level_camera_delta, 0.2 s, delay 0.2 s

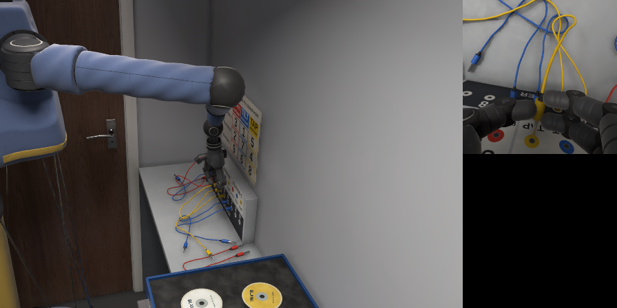R -7 983 1652, 8 100 3, -43 1 90, 5, tips 0 -15 158, 15 13 160, -15 12 160. Base. Camera 1144, 3 45 89, 100 -6 0

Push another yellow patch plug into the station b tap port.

R517498505500500500495t500508496i500493497m500493497 B500500500
